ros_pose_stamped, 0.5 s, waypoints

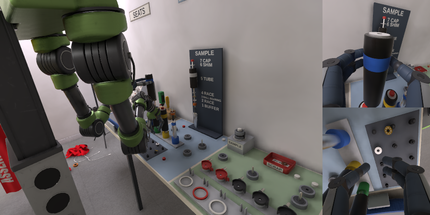R 488 123 115, 0 0 -100, -96 30 0, 24, tips 0 -21 146, 12 20 146, -12 20 147. L 581 238 400, 87 -50 0, -50 -87 0, 42, tips 0 30 145, 12 -29 145, -12 -29 145. Base. Camera -128 -654 624, 62 71 -34, 72 -69 -12
right_pose: {position: {x: 0.4881, y: 0.1229, z: 0.1151}, orientation: {x: -0.593, y: 0.805, z: -0.001, w: 0.002}}
right_gripper: {position: 0.0238}
right_thumb: {thumb_x: 0.0000, thumb_y: -0.0211, thumb_z: 0.1456}
right_index: {index_x: 0.0115, index_y: 0.0199, index_z: 0.1464}
right_middle: {middle_x: -0.0115, middle_y: 0.0199, middle_z: 0.1466}
left_pose: {position: {x: 0.5806, y: 0.2376, z: 0.3999}, orientation: {x: 0.684, y: -0.182, z: 0.683, w: 0.181}}
left_gripper: {position: 0.0415}
left_thumb: {thumb_x: 0.0000, thumb_y: 0.0299, thumb_z: 0.1448}
left_index: {index_x: 0.0115, index_y: -0.0288, index_z: 0.1453}
left_middle: {middle_x: -0.0115, middle_y: -0.0288, middle_z: 0.1452}
base: {forward: 0.0000, left: 0.0000, turn_left: 0.000}

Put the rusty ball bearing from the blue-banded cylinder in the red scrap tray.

right_pose: {position: {x: 0.5531, y: 0.0637, z: 0.2795}, orientation: {x: -0.660, y: 0.751, z: -0.002, w: -0.002}}
right_gripper: {position: 0.0246}
right_thumb: {thumb_x: 0.0000, thumb_y: -0.0209, thumb_z: 0.1455}
right_index: {index_x: 0.0115, index_y: 0.0198, index_z: 0.1463}
right_middle: {middle_x: -0.0115, middle_y: 0.0198, middle_z: 0.1464}
left_pose: {position: {x: 0.5802, y: 0.2376, z: 0.4008}, orientation: {x: 0.684, y: -0.182, z: 0.683, w: 0.181}}
left_gripper: {position: 0.0270}
left_thumb: {thumb_x: 0.0000, thumb_y: -0.0081, thumb_z: 0.1278}
left_index: {index_x: 0.0115, index_y: 0.0033, index_z: 0.1332}
left_middle: {middle_x: -0.0115, middle_y: 0.0033, middle_z: 0.1332}
base: {forward: 0.0001, left: -0.0001, turn_left: 0.000}
